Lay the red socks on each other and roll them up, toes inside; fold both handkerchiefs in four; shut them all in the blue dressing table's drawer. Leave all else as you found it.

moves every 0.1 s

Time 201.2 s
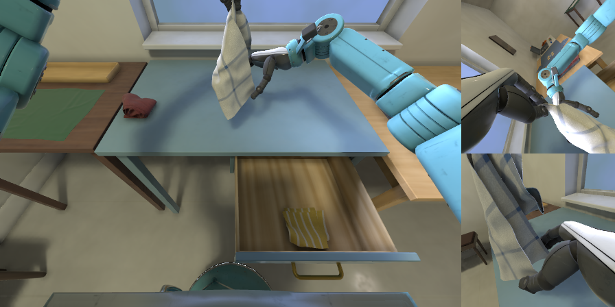C554 R506565356443564449433500574062t515508624i521586626m504585625e581545300 L498519355528594519406531485000t514461624i522449626m504455623e424521300 E500554

Rt500505500i500496500m500495500
Rt500504500i500496500m500495500
Rt500504500i500495500m500495500
Rt500504500i500495500m500495500
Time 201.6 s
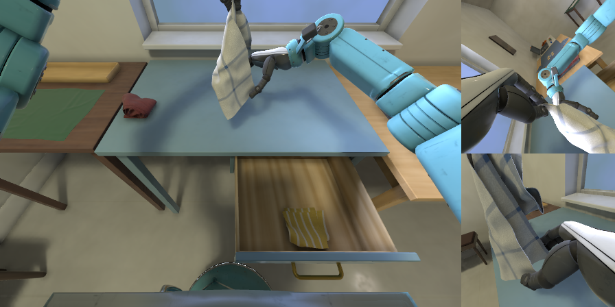C554 R506565356443564449433500574051t515514624i521581626m504579625e581545300 L498519355528594519406531485000t514461624i522449626m504455623e424521300 E500554

Rt500504500i500495500m500495500
Rt500504500i500495500m500495500
Rt500504500i500495500m500495500
Rt500504500i500494500m500495500
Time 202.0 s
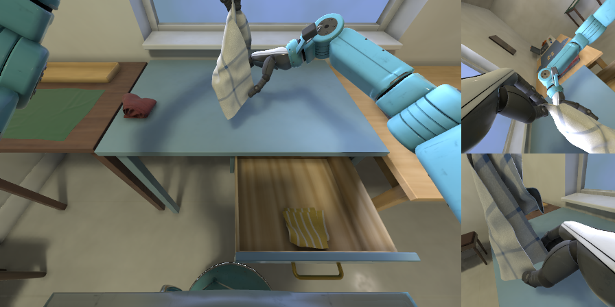C554 R506565356443564449433500574040t515518624i521574626m504573625e581545300 L498519355528594519406531485000t514461624i522449626m504455623e424521300 E500554

Rt500504500i500494500m500495500
Rt500504500i500494500m500495500
Rt500505500i500494500m500495500
Rt500505500i500494500m500495500
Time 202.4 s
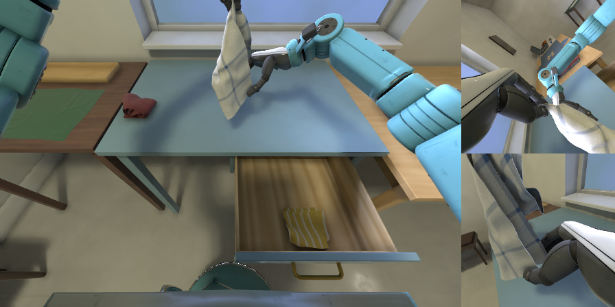C554 R506565356443564449433500574029t515523625i521567626m504567625e581545300 L498519355528594519406531485000t514461624i522449626m504455623e424521300 E500554

Rt500505500i500494500m500495500
Rt500505500i500494500m500495500
Rt500505500i500494500m500495500
Rt500505500i500494500m500495500
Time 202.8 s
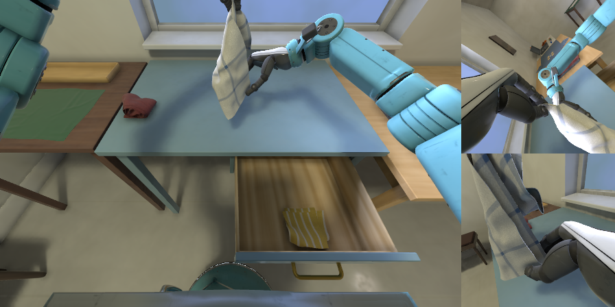C554 R506565356443564449433500574016t516529625i521560626m504561625e581545300 L498519355528594519406531485000t514461624i522449626m504455623e424521300 E500554

Rt499505500i500494500m500495500
Rt499505500i500493500m500495500
Rt500505500i500493500m500495500
Rt500506500i500493499m500495500
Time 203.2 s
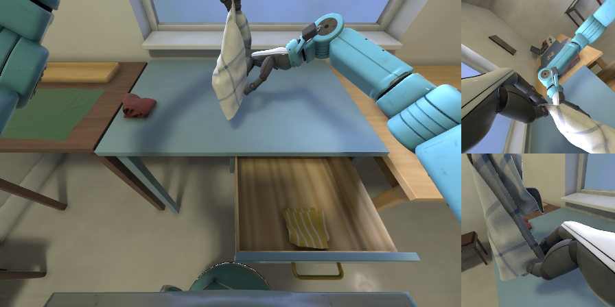C554 R506565356443564449433500574004t515535625i521553626m504555625e581545300 L498519355528594519406531485000t514461624i522449626m504455623e424521300 E500554

Rt500506500i500494498m500495500
Rt500506500m500495500
Rt500507500m500494500
Rt501508498m500498499
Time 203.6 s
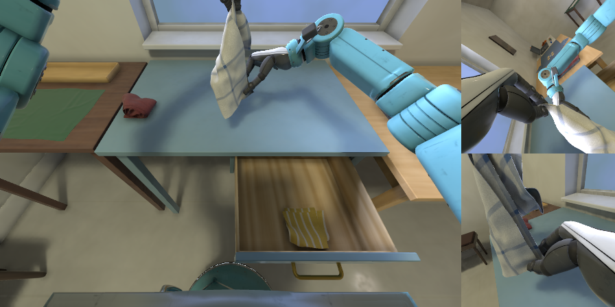C554 R506565356443564449433500574000t515537626i521550626m504550626e581545300 L498519355528594519406531485000t514461624i522449626m504455623e424521300 E500554

Rt502519493i499488495m501494496
Rt504531486i497480491m501490494
Rt504535483i496477489m501488494
hold
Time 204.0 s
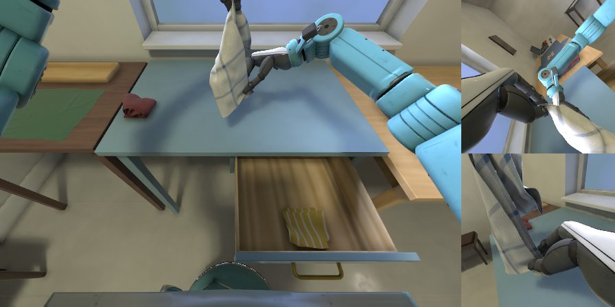C554 R506565357443564449433500574000t514539625i522549625m504548625e581545300 L498519355528594519406531485000t514461624i522449626m504455623e424521300 E500554

hold
Rm499489493
Rt504535483
hold
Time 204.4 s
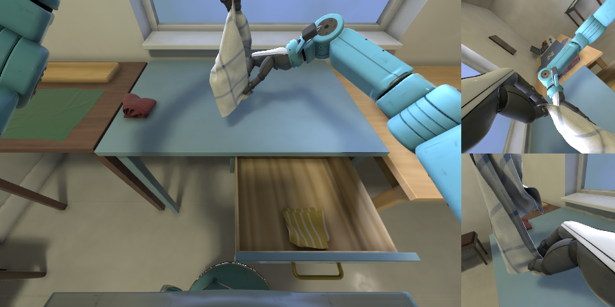C554 R506565356443564449433500574000t514539625i522548625m504549625e581545300 L498519355528594519406531485000t514461624i522449626m504455623e424521300 E500554

Ri496479489
hold
Rm503489494
hold
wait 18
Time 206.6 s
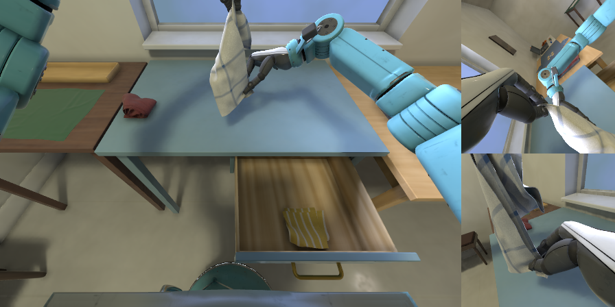C554 R506565356443564449433500574000t513540625i522548625m502548625e581545300 L498519355528594519406531485000t514461624i522449626m504455623e424521300 E500554

R504500502501502499500 L498504502499495501500
R508500503503505497500 L495510506498489502500
R512499504504507495500 L494514508498484502500
R514499505505508494500 L494515508497483502500
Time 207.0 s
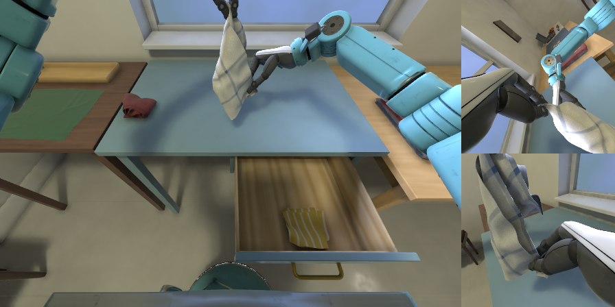C554 R510565358443569456439500579000t513540625i522548625m502548625e585544299 L496523357523595520409528469000t514461624i522449626m504455623e421522300 E500554

R515499506506509493500 L493515509497482502500e488500497
R516500506506510493500 L493516510497482502500
R516499506506510493500 L493517509497482502500
R516499506505510493500 L493518509497482502500
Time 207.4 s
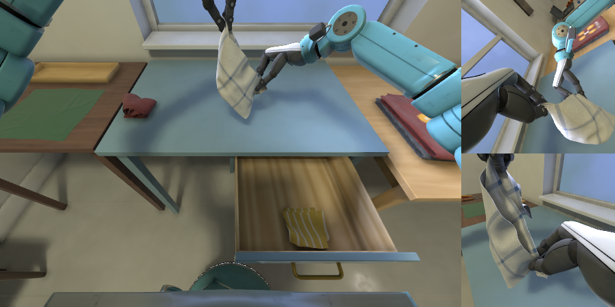C554 R516566361445578470450498587000t513540625i522548625m502548625e593541296 L493530361515597521420524445000t514460624i522449626m504455623e417523299 E500554

R515499507505509492500 L494518509497482502500
R515499507505509492500e511486494 L494520509497482501500
R515499507504509492500 L494521509497482501500
R515499507504510492500 L493521509497482502500
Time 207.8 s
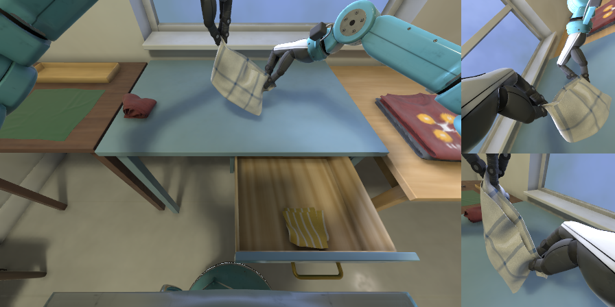C554 R523566365451586482462497592000t513540625i522548625m502548625e598536293 L490539365508598519437520425000t513460624i522450626m504454624e416524299 E500554

R513499508504510492500 L495521509496482501500
R512498508504510491500 L497521509496482500500
R511497508503510491500 L497521509497482500500
R510497507503510491500 L498521509497482500500
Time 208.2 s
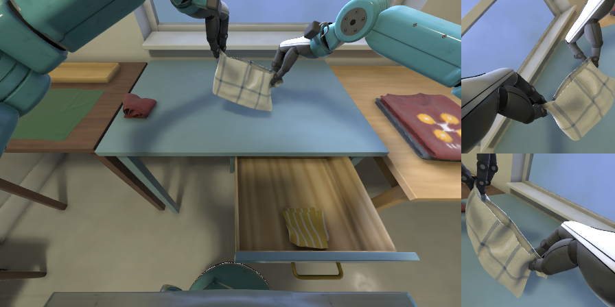C554 R528565369460592493475496597000t513540625i522548625m502548625e600532292 L488547368503599516458516411000t512460624i522451625m504453624e419526300 E500554

R509497507503509491500 L499521509497482500500e511501503
R508497508502509491500 L500522509496482500500
R507497508502510491500 L500521509497482500500
R507497508502510491500 L500521509497483500500
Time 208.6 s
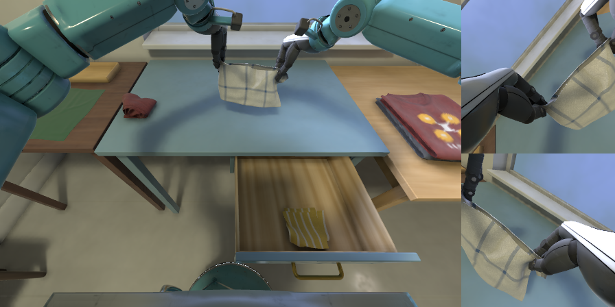C554 R532564372472596502489495599000t513540625i522548625m502548625e598527293 L488556372500599511483511402000t511459624i522452625m504452624e424527301 E500554

R507497507502509491500 L500520508497483499500
R507497507502509491500e491486503 L501519507497484499500
R505498505502507494500e494490502 L501513505498489500500
L500505502
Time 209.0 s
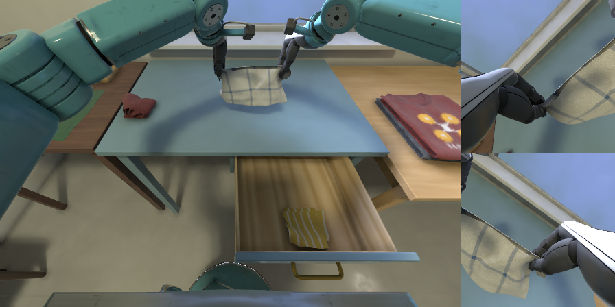C554 R535563375482598507499493600000t513540625i522548625m502548625e595523294 L488563374500600507501507400000t511459624i522452625m504452624e431529302 E500554

hold
hold
R500499500
hold
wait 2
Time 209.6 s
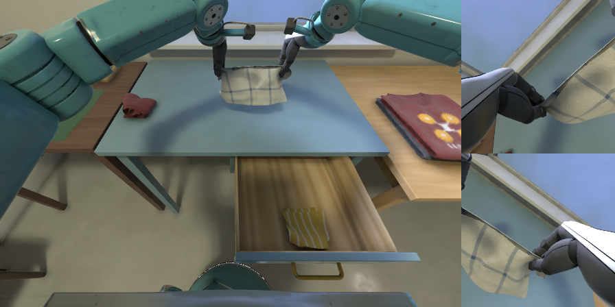C554 R535562375482598507499493600000t513540625i522548625m502548625e595523294 L488563374500600507501507400000t511459624i522452625m504452624e431529302 E500554

R500509500 L500509500501500500500
R500518500501500500500 L500518501
R500525501502500499500 L500525501502500500500
R500526499503500499500 L500525499503500500500
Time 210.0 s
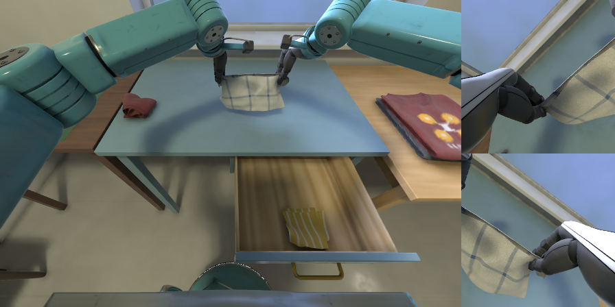C554 R535570375483598509499491600000t513540625i522548625m502548625e595526294 L488570374499600509501509400000t511459624i521452625m504452624e430532302 E500554

R500525492504500500500 L500525492504500500500e489512499
R500522484505500501500 L500522484505500499500e484510498
R500516476505500500500 L500516476505500499500
R500511471505500500500 L500511471504500500500
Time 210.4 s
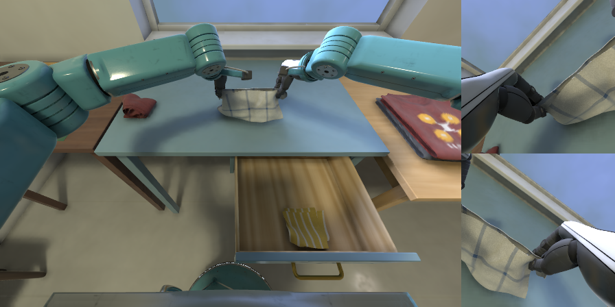C554 R535578368483597516499484599000t513540625i522548625m502548625e601531291 L488578367500599516501516401000t511459624i521452625m504452624e424537301 E500554

R500510468505500500500 L500510468505500500500
R500512468507500500500e518508486 L500512467507500500500
R500516468509500500500e516512486 L500516468509499500500
R500519469512500500500e515518486 L500519470511499501500
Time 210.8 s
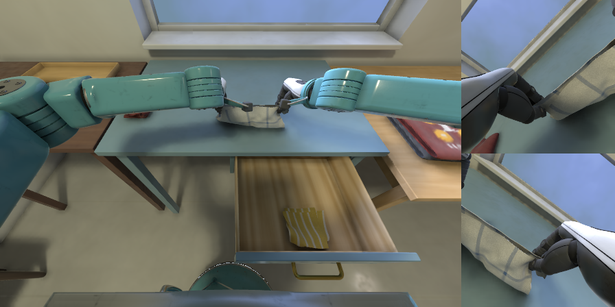C554 R535584355482595527499472596000t513540625i522548625m502548625e609535285 L488583354500596528502528404000t511460624i521453625m504452624e417542299 E500554

R500522471513500500500e513523486 L501521471513500501500
R500523473514500500500e510526487 L500523473514500500500
R500523475514500500500e507527488 L499523475514500500500
R500523478514500500500e505527489 L500523477514500500500
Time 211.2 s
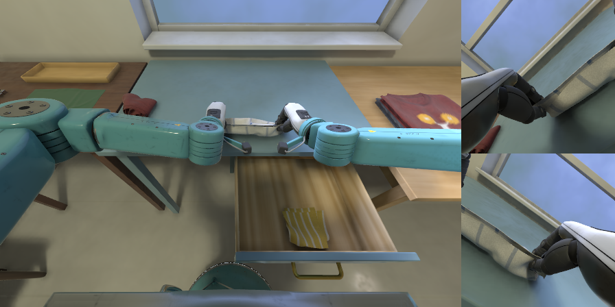C554 R536593345482587545499454589000t513540625i522548625m502548625e613545280 L488593344499588547501547412000t511460624i521453625m504452624e416550298 E500554

R500520481513500500500e503524491 L500521480513500500500
R500517484511500500500 L500517484510500500500
R500510490507500500500 L500510491506500500500
L500504497
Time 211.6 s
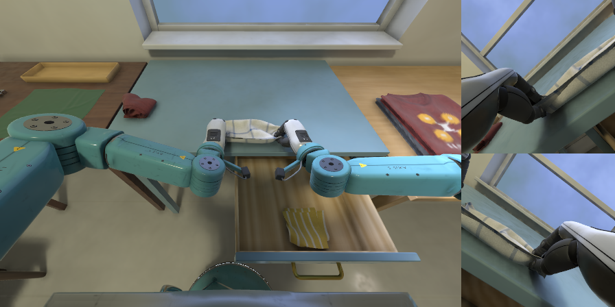C554 R536598339482580557499442582000t513540625i522548625m502548625e614554277 L488598339500582557501557418000t511460624i521453625m504452624e417557296 E500554

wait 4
Lt508470486i497520489
Rt504522490i498490495m502498497 L500500500t507480491i498511495m501501498
Rt502495499i500513502m501516502 Lt505503499i500489501m500488501
Rt502475500i500530501m501531501 Lt505519501i500472502m499475501
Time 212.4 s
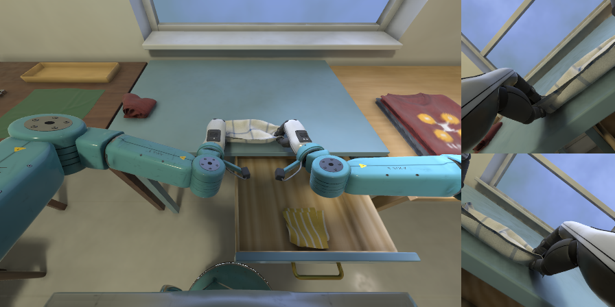C554 R536598339482581556499442582000t513540624i522550625m503552625e614554277 L488598339499582557501557418000t510460623i520451625m504449624e417557296 E500554

Rt503467500i500532501m500532501 Lt505525501i501473501m500472501
Rt501473500i499522499m501520499 Lt502523501i500482499
Rt500476500i499512499m501509499 L500502499t501519501i500491499m501491500
Rt499477499 Lt501518501m500498500
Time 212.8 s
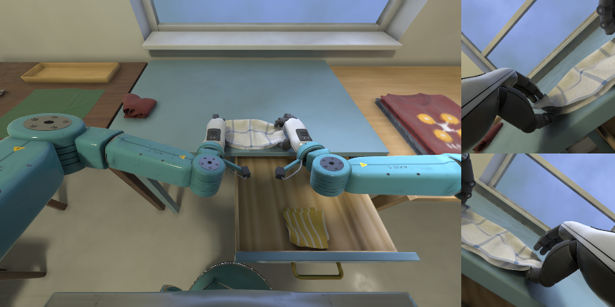C554 R536597340482580557499442581043t516524623i521581626m504582626e614553277 L488597339500582558502558418035t515474623i521425625m504422625e417557297 E500554

Rt499475499i500502500 Lt500519501i500497500
Rt499473499 Lt500521501m500501500
Rt499474499 Lt500521501
Rt499475500 Lt500522501
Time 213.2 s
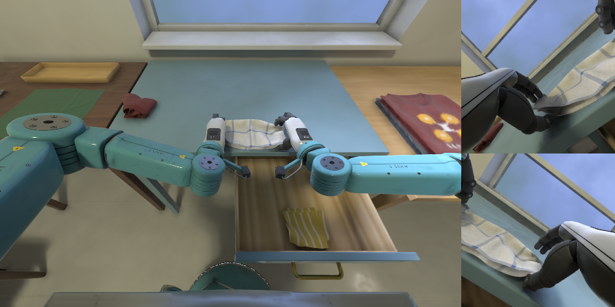C554 R536596340482580557499441581051t516517622i521583626m504583625e614553277 L488597339500581558502558419040t516477623i521422625m504423625e417557297 E500554

Rt499475499 Lt500523501
Rt499475499 Lt500523501
Rt499474499 Lt500524500
R501509497 L500506498t499524500
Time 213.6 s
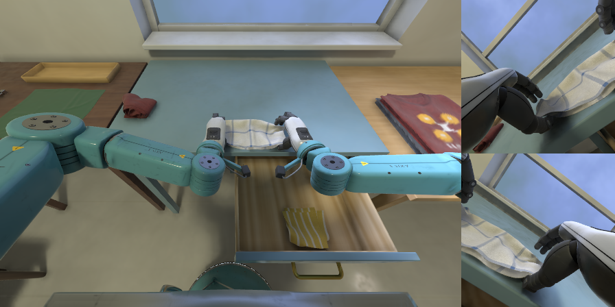C554 R536596340482580558499441581053t516515623i521583626m504583625e614553277 L488596340500581558502558419042t516480623i521422625m504423625e417556297 E500554

R501509497t499475498 Lt499524500
hold
R500509497t499478498 L500507498
R501506493497500500500t499480498 L500505494t499522500
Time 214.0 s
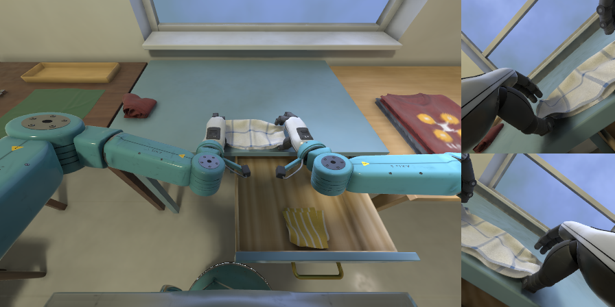C554 R536596340482580557499441581054t516514623i521583626m504583625e614553277 L488596339500581558502558419045t516482624i521422625m504423625e417556297 E500554

R502502487496499499500t499483498 L499503490498500501500t499523500
R502496484494496498500t499485498 L497500487496501501500
R502490484493493497500t499487499 L495497486495502501500e494494500
R502486488491490496500t499491499 L489493488494504502500t498517499e485488498
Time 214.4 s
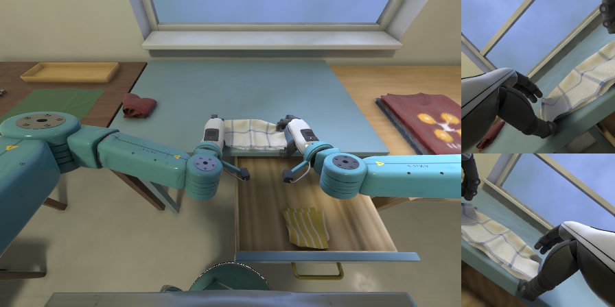C554 R536593334481584550494448585067t516501621i521583626m504583625e617549274 L487594335500584555501555416055t516493625i521422625m504423625e416555296 E500554

R502484493490487495500t500506502 L484490490493506502500t498510499e474484495
R501484495490486494500t500512503 L479484493491508501500t500489500e465479490
R500485495490485494500 L477484494490510501500t501482500e461476486
R499486496491485494500t500507501 L477484495490510502500t501483500
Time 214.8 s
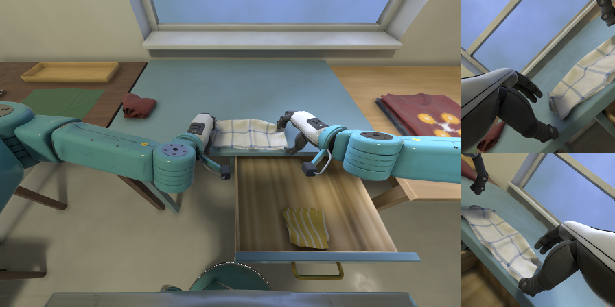C554 R537587330481592534473462588060t515508624i521583626m504583625e622539270 L480589331504590544490544411056t515494624i521422625m504423625e402547293 E500554

R498488497491485494500 L477485495490510502500
R497491498492484494500 L478486497490511502500
R496493499494483495500e497480502 L478487500490511502500
R494496500495483495500 L478489503490510503500
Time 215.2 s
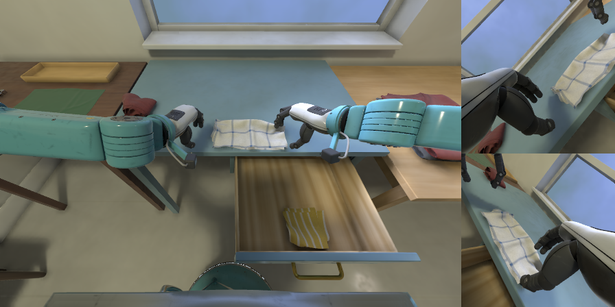C554 R536583329482596520450474583057t516511624i521583626m504583625e622530269 L471583329507595530475531408047t516485624i521422625m504423625e388538284 E500554

R494497501496483494500 L479491504490510504500
R493498502496482494500 L479492505490511504500
R493498502497482494500 L480492507491511503500
R492498502497483495500 L480492507491511503500
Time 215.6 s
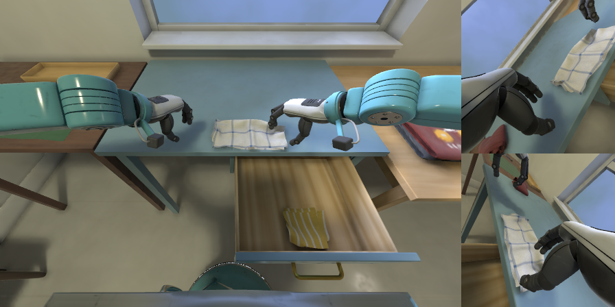C554 R533582329487599511429483568057t516511624i521583626m504583625e619524273 L462580330505599515460516410047t516484624i521422625m504423625e380532275 E500554

R492498502497483495500 L480493507491510504500e493487490
R492499502497482494500 L480494507491510505500e497487494
R492499502497483495500 L481494507491510504500
R495499501498489497500 L487496504494507502500
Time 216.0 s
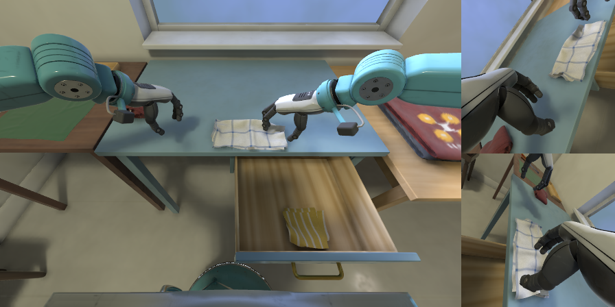C554 R530582330493600504413492549057t516511624i521583626m504583625e614520278 L453577332501600502446502416047t516484624i521422625m504423625e378527272 E500554

R498500500499495499500 L495498502
L500499500500501501500
L501500500
R500500500
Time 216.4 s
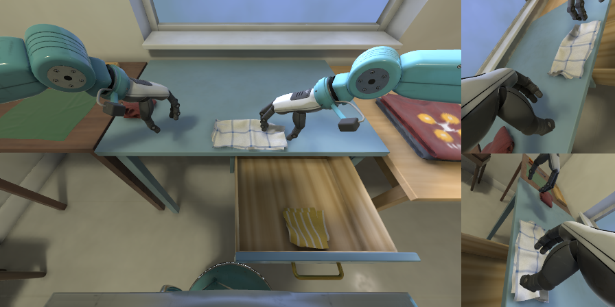C554 R529581330493600503411493545057t516511624i521583626m504583625e613521279 L452576333500600500444500417047t516484624i521422625m504423625e378527272 E500554

R497502503500498499500
R491505509500493498500
R486509515499488498500
R483510518499486497500e476509524
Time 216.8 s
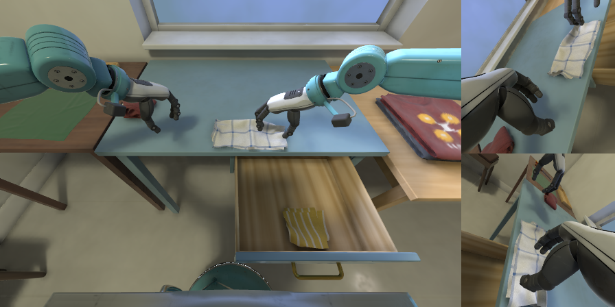C554 R526583333495600502407495537057t516511624i521583626m504583625e609523284 L452576333500600500444500417047t516484624i521422625m504423625e378527272 E500554

R481510519499485497500e472509525
R480511519500484497500e469512525
R480513520500483497500e467514523
R480515520500483497500
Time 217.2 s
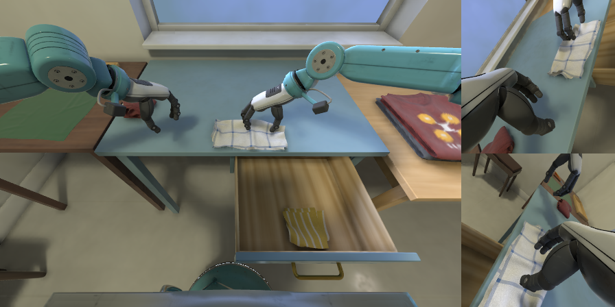C554 R518588341500600500401500515057t516511624i521583626m504583625e596528294 L452576333500600500444500417047t516484624i521422625m504423625e378527272 E500554

R482518516500486498500
R489523509500492499500
R496525505500496499500
R499522502
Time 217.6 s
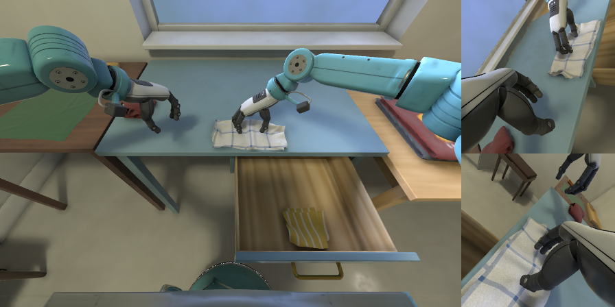C554 R513597345502600500400502501057t516511624i521583626m504583625e586535299 L452577333500600500444500417047t516484624i521422625m504423625e378527272 E500554

R500516501
R500508500
Ri500502500
hold
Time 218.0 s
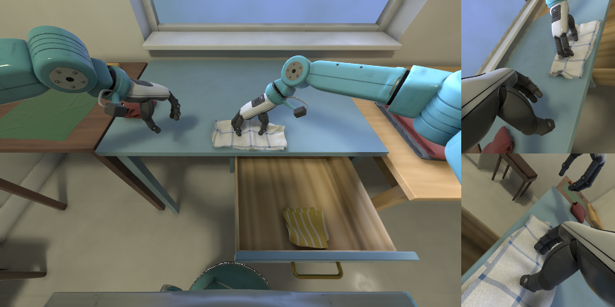C554 R513600346501600500400501500056t516511624i521582625m504582625e585537300 L452577333500600500444500417047t516484624i521422625m504423625e378527272 E500554

Rm500502501
hold
Rt500505500i500496500m500496500
R503507500i500495500
R504507500t500505500m500495500
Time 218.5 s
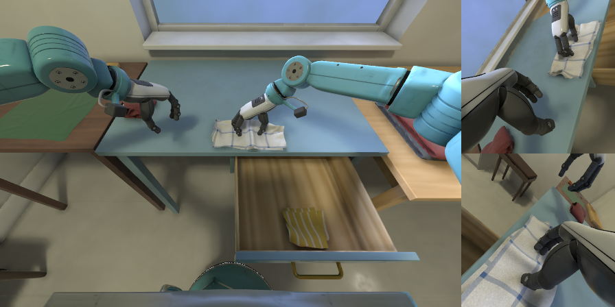C554 R513600346500600500400500500051t516514624i521581625m504580625e586537300 L452577333500600500444500417047t516484624i521422625m504423625e378527272 E500554

R506507499t500505500i500495500m500495500
R507507499
R507507500t500504500i500495500m500496500
R506507500t500503500i500495500m500496500
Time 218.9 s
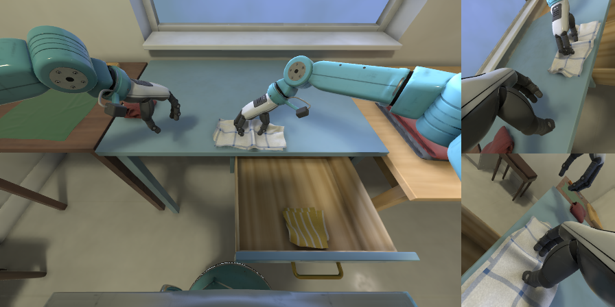C554 R514600346500600500400500500043t516519624i521578625m504576625e587538299 L452577333500600500444500417047t516484624i521422625m504423625e378527272 E500554

R507507499t500503500m500496500
R507507499t499503500i500495500m500496500
R507507499m500496500
R506507500t500503500i500495500m500496500
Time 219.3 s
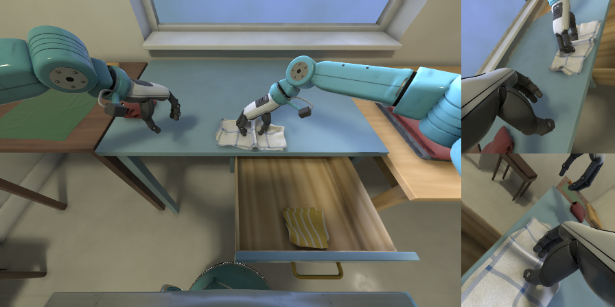C554 R516600346500600500400500500036t515522624i521575625m504572625e588538299 L452577333500600500444500417047t516484624i521422625m504423625e378527272 E500554

R506507500m500496500
R507507500t500502500i500496500m500496500
R507507499t500502500i500496500m500496500
R507507499i500496500m500496500
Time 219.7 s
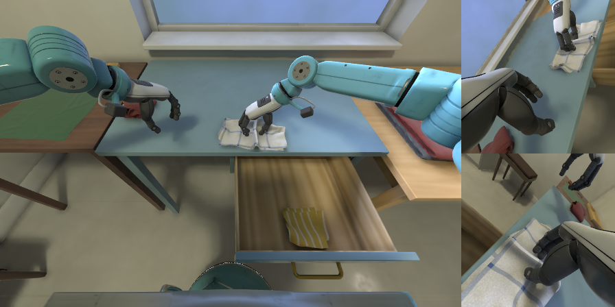C554 R517600346500600500400500500030t515525624i521572625m504568625e588538298 L452577333500600500444500417047t516484624i521422625m504423625e378527272 E500554

R507507499t500502500i500496500m500496500
R507507500t500502500i500496500m500496500
R507507500i500496500m500496500e501498500
R507507500t500502500m500496500
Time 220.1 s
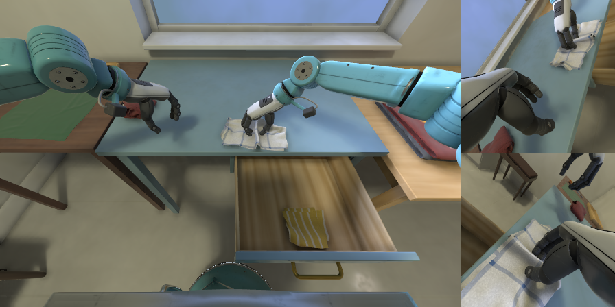C554 R519600346501600500400501500023t516528624i521568625m504564625e589537298 L452577333500600500444500417047t516484624i521422625m504423625e378527272 E500554

R506507499t500502501i500497501m500496501
R506507499i500497501m500496501
Rt500502500i500496500m500495500
Rt500504500i501494500m500494500
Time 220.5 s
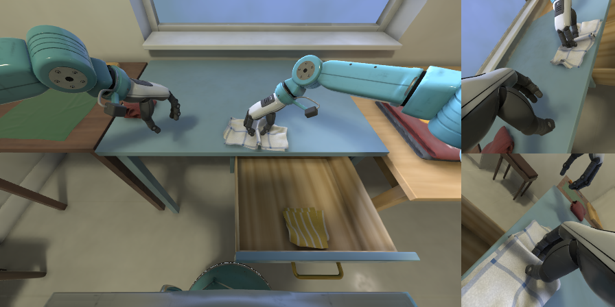C554 R519600346501600501400501500016t516531624i521564625m504559625e590537298 L452576333500600500444500417047t516484624i521422625m504423625e378527272 E500554

Rt500504500i501495500m500494500
R503504499i500496500m500495500
R503498499t500504500i500495500m500495500
R502489500t500504500i500496500m500495500
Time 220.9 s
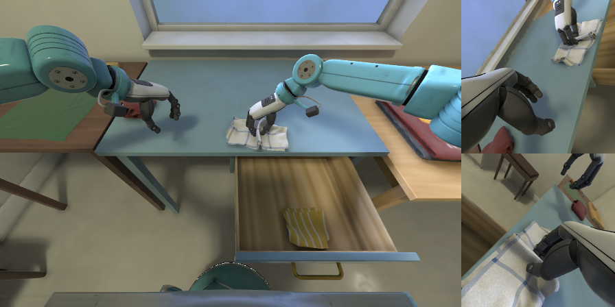C554 R520599345502600500400502500006t516535624i521558625m504553626e590536297 L452576333500600500444500417047t516484624i521422625m504423625e378527272 E500554

R501478500t500505500i500495500m500495500
R501470499t500505500i500495500m500495500
R503468498t500505500i500495500m500495500e505483497
R505465497500500501500t500506500i500494500e506480496
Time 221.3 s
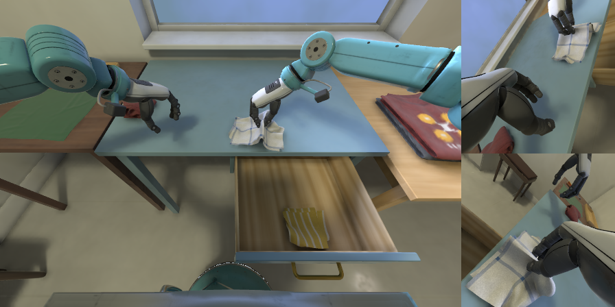C554 R521586345502600500400502500000t515536625i521554626m504549627e592531296 L452576333500600500444500417047t516484624i521422625m504423625e378527272 E500554

R507461495500499501500i500493499m500497499
R509457494500499501500t500507498m500496498
R510455494500499501500t501520493i498488495m501492495
R509461495t503532486i497482491m501488493
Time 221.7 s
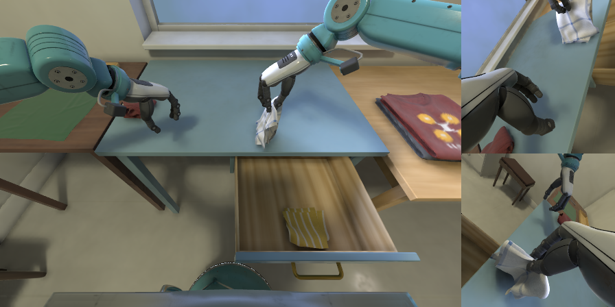C554 R525569343500600501400500499000t515536626i521551626m504550627e596523294 L452576333500600500444500417047t516484624i521422625m504423625e378527272 E500554

R505478497t504538482i497478489m501486492e503489496
Re500495499
R500500500i496479489
hold
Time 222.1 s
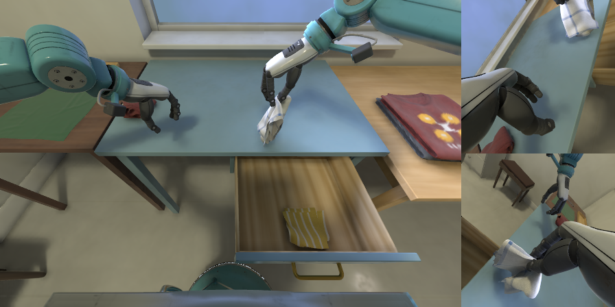C554 R526565342500600500400500499000t516537626i522551626m506551627e596520292 L452576333500600500444500417047t516484624i521422625m504423625e378527272 E500554

hold
hold
Ri497478489
hold
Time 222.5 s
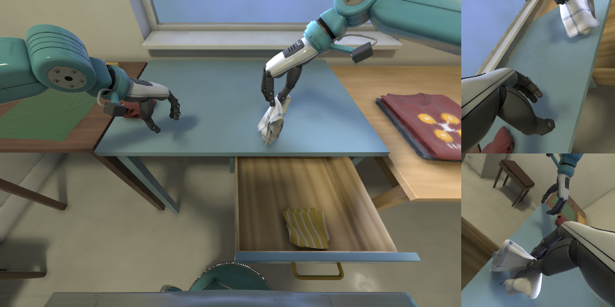C554 R526565342500600500400500499000t516537626i521551626m506551627e596520292 L452576333500600500444500417047t516484624i521422625m504423625e378527272 E500554

hold
hold
hold
hold
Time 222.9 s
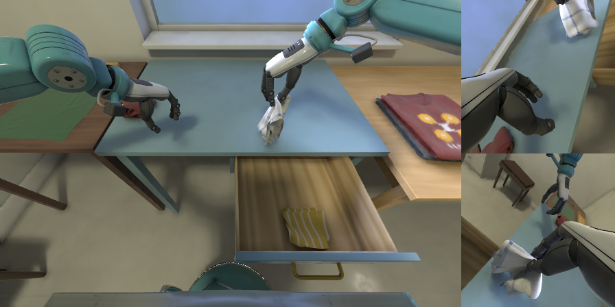C554 R526565342500600500400500499000t516537626i521552626m506551627e596520292 L452576333500600500444500417047t516484624i521422625m504423625e378527272 E500554

hold
R510500495
R520500490
R526500487
